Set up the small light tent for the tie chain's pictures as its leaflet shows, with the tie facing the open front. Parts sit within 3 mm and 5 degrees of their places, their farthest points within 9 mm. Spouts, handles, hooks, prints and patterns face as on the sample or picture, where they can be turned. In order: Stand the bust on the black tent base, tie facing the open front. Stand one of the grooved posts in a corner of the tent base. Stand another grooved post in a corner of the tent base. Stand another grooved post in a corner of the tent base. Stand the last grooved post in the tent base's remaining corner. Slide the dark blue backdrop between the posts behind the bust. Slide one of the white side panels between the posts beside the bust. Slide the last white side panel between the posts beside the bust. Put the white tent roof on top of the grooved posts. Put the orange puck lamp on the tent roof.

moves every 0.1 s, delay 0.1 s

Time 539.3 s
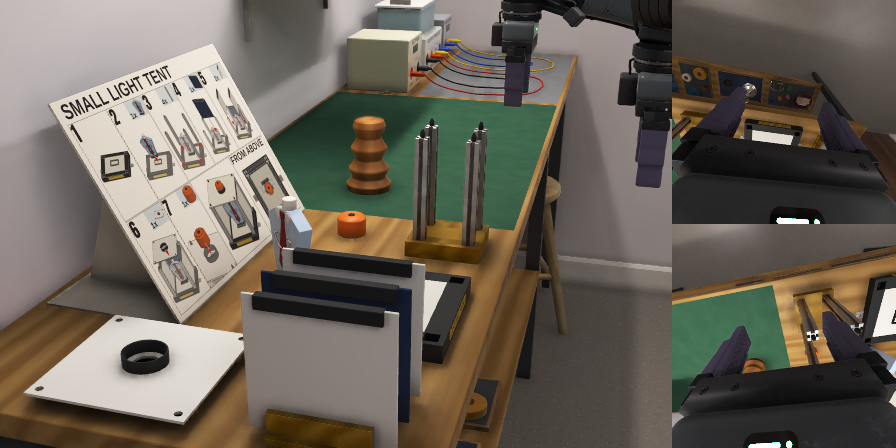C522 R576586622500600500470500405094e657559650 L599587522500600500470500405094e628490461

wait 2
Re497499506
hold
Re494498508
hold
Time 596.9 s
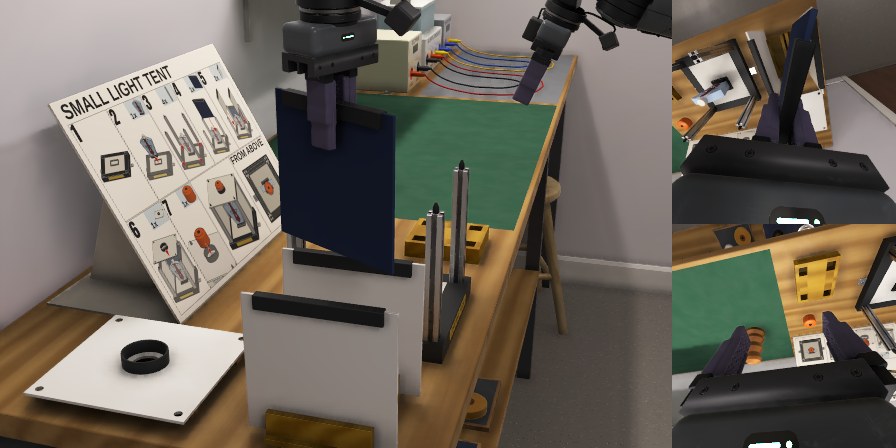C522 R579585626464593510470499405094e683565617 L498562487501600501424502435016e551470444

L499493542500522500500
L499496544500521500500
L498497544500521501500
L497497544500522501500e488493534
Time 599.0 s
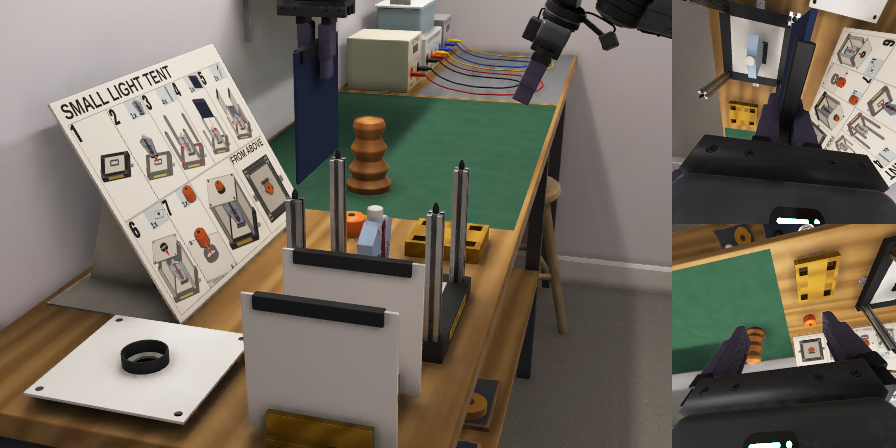C522 R579585626464593510470499405094e683565617 L493561553500600500405500530016e540469501

L500505499
L500505500
L500505500
L500505500
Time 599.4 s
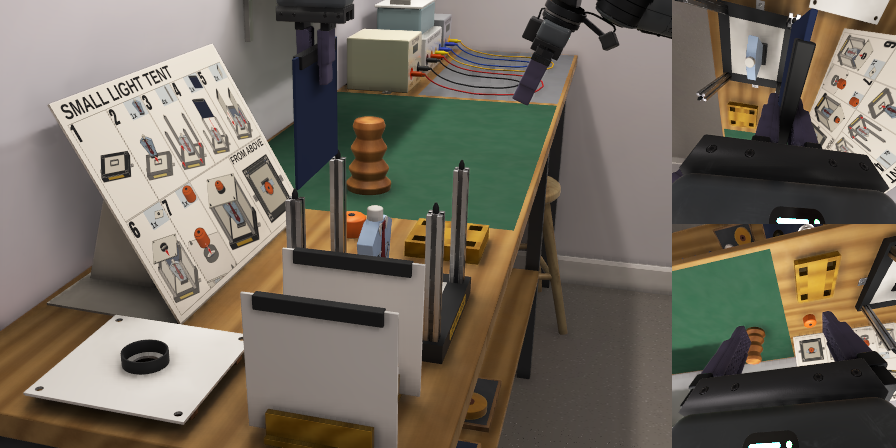C522 R579585626464593510470499405094e683565617 L492563553500600500405500530016e540470501

L500505500
L499505500
L500505500
L500505500
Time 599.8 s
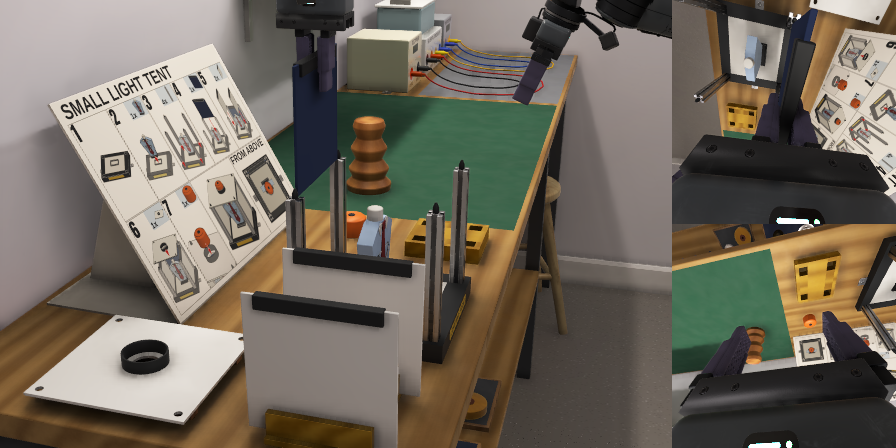C522 R579585626464593510470499405094e683565617 L492566553500600500405500530016e540472501

L500505500
L500503500
hold
hold
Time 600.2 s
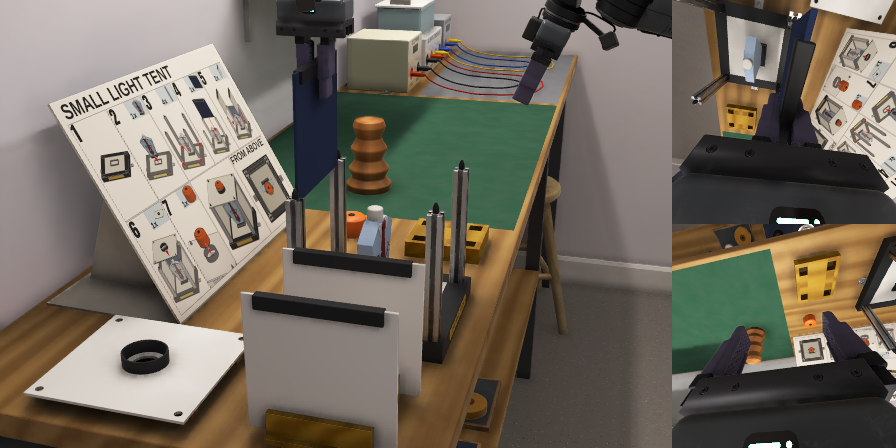C522 R579585626464593510470499405094e683565617 L492568553500600500405500530016e540473501

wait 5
L500507501
L500517501
L500530500
L500539500
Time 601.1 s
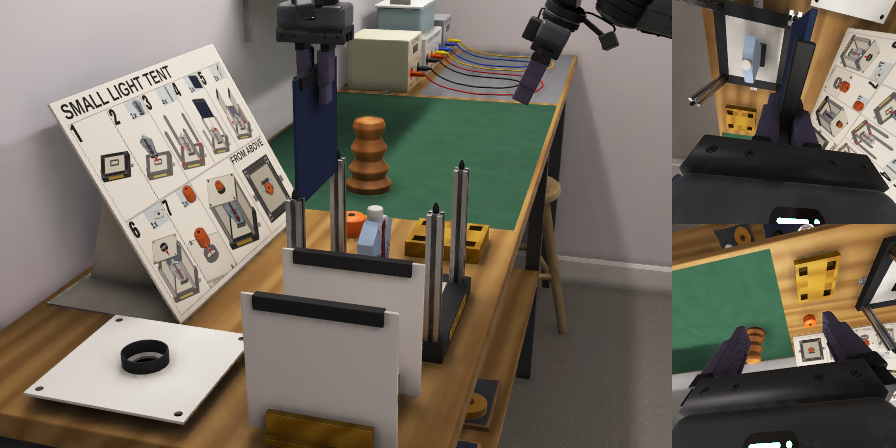C522 R579585626464593510470499405094e683565617 L492571553500600500405500530016e540475502

L501543500e501524509
Re500500501 L500544501
L499542500
L501539500
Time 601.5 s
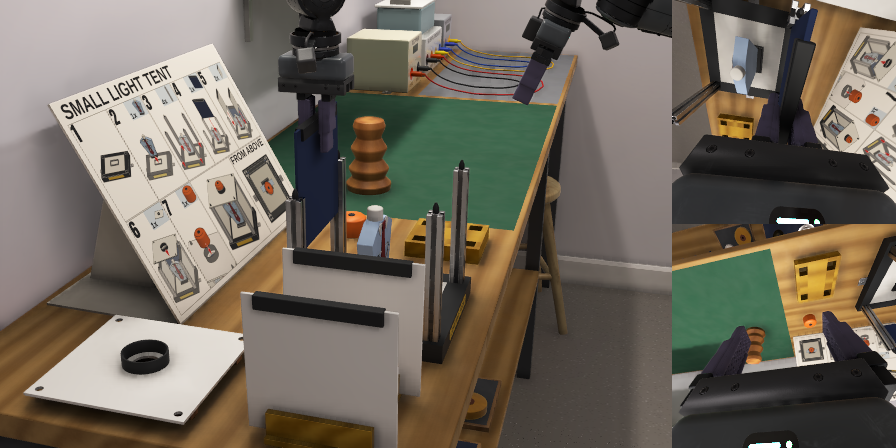C522 R579585626464593510470499405094e683565617 L492589553500600500405500530016e540486506

L500532500
L500528500
L499522500
L500517500
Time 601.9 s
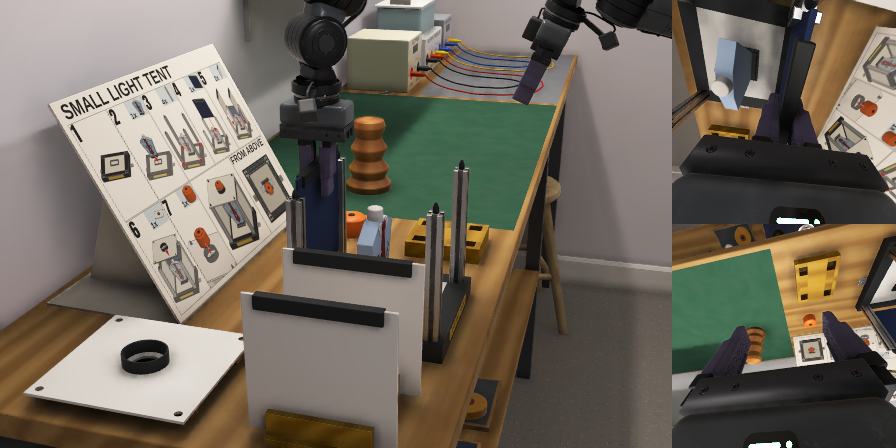C522 R579585626464593510470499405094e683565617 L492605553500600500405500530016e542498511

L500511500
L500506500
hold
hold
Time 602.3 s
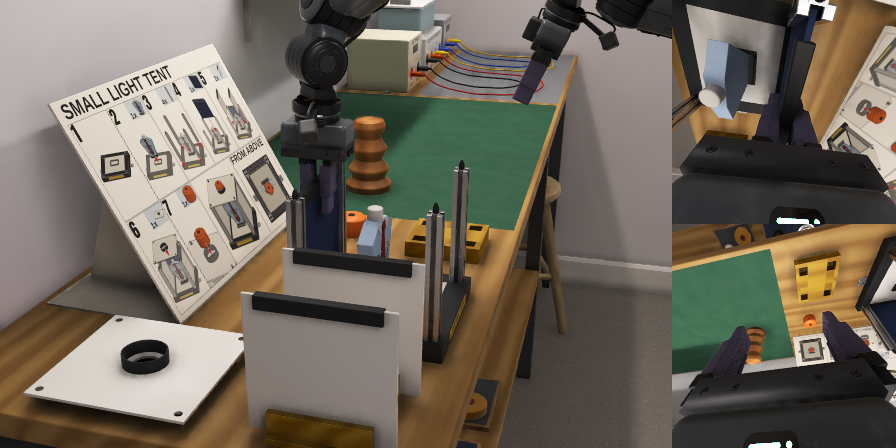C522 R579585626464593510470499405094e683565617 L493611553500600500405500530016e544503513

L499500500
hold
hold
L500500500500500500514
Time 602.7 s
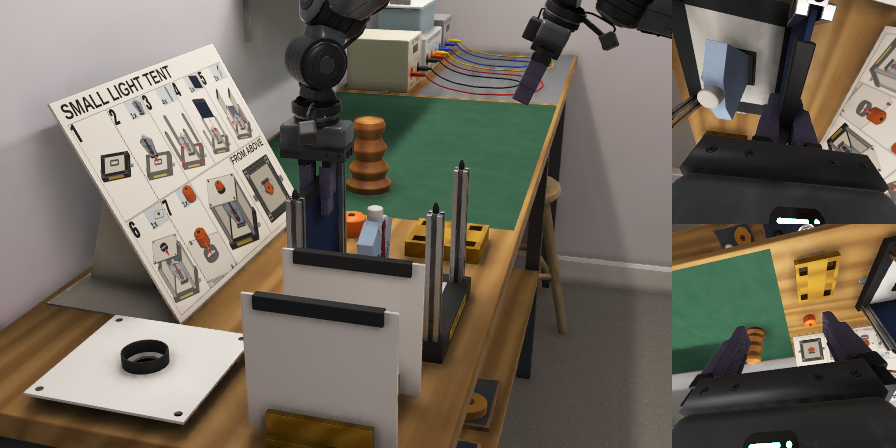C522 R579585626464593510470499405094e683565617 L492611553500600500405500530016e544503514

hold
hold
hold
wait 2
L500498500
